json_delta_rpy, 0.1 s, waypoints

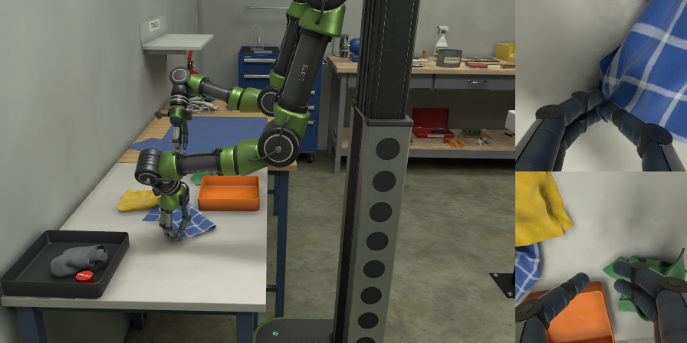R 501 -283 147, 1 0 -100, -9 -100 -1, 26, tips 0 -22 145, 12 21 147, -12 21 147. L 453 113 20, 0 0 -100, -67 -74 0, 0, tips 0 7 146, 12 -5 148, -12 -5 148. Base. Camera 221 1305 686, 0 -93 -37, -100 -1 1

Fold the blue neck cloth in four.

{"right": {"position": {"x": 0.0, "y": 0.5, "z": -0.6}, "rotation": {"roll": -0.2, "pitch": 0.0, "yaw": 0.5}, "thumb": {"thumb_x": 0.0, "thumb_y": -0.8, "thumb_z": -0.1}, "index": {"index_x": 0.0, "index_y": 0.6, "index_z": 0.5}, "middle": {"middle_x": 0.0, "middle_y": -0.1, "middle_z": 0.1}}, "left": {"position": {"x": -0.3, "y": 0.1, "z": 4.5}, "rotation": {"roll": 0.0, "pitch": -0.1, "yaw": -0.5}, "thumb": {"thumb_x": 0.0, "thumb_y": -23.4, "thumb_z": -13.3}, "index": {"index_x": 0.0, "index_y": 21.2, "index_z": -10.9}, "middle": {"middle_x": 0.0, "middle_y": 19.2, "middle_z": -10.1}}, "base": {"forward": -0.4, "left": 0.0, "turn_left": 0.0}}
